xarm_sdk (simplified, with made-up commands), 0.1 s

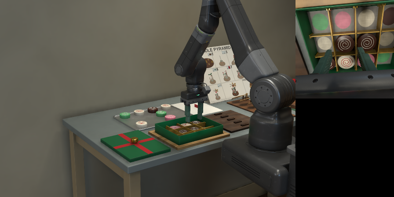R 468 58 70, 0 0 -100, -14 99 0, 54. Base. Camera -1036 982 685, 87 -41 -29, -43 -90 -1
arm.set_servo_cartesian([467.9, 58.4, 70.0, -179.9, -0.1, -172.2])
arm.set_gripper_position(417)
base.move(0.0, 0.0, 0.0)

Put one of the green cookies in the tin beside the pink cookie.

arm.set_servo_cartesian([496.7, 60.7, 82.0, -179.9, -0.2, -167.1])
arm.set_gripper_position(479)
base.move(-0.3, -0.1, 0.0)
